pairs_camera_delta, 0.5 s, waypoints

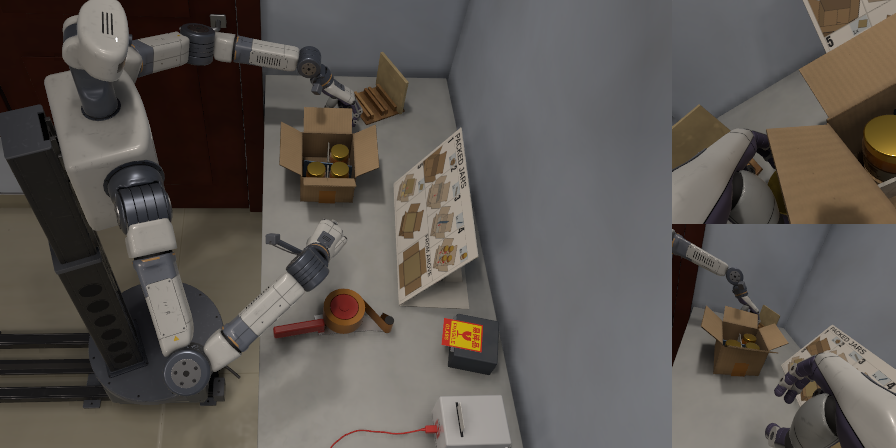R -41 40 1599, -12 18 98, 53 -82 22, 31, tips 15 24 124, 24 70 126, 6 69 125, -10 41 66, -21 39 59. L 16 -320 2025, -6 71 70, -100 0 -9, 62, tips 15 -8 124, 24 -85 126, 6 -85 125, -10 -40 66, -21 -39 59. Base. Camera 1550, 7 -58 -81

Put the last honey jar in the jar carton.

R: thumb thumb_x=+0 thumb_y=+0 thumb_z=+0 index index_x=+1 index_y=+0 index_z=+0 middle middle_x=+0 middle_y=+0 middle_z=+0 ring ring_x=+0 ring_y=+0 ring_z=-1 little little_x=+0 little_y=+0 little_z=+0 | L: position x=+0 y=+0 z=+0 grip=-11 thumb thumb_x=+0 thumb_y=-2 thumb_z=+0 index index_x=+0 index_y=+8 index_z=+0 middle middle_x=+0 middle_y=+9 middle_z=+0 ring ring_x=+0 ring_y=+0 ring_z=+0 little little_x=+0 little_y=+0 little_z=-1 | base forward=+0 left=+0 turn_left=+0.0
